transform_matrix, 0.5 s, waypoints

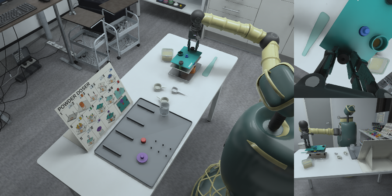R 666 -535 144, 0 0 -100, 93 36 0, 35. Base. Camera 160 798 1185, 37 -55 -75, -84 -55 -1
matrix: -0.364 0.932 0.005 0.666 0.932 0.364 0.002 -0.535 0.000 0.005 -1.000 0.144; gripper: 0.035
base: 0.000 0.000 0.000

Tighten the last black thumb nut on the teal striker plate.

matrix: -0.598 0.802 0.004 0.666 0.802 0.598 0.003 -0.534 0.000 0.004 -1.000 0.145; gripper: 0.020
base: 0.000 0.000 0.001
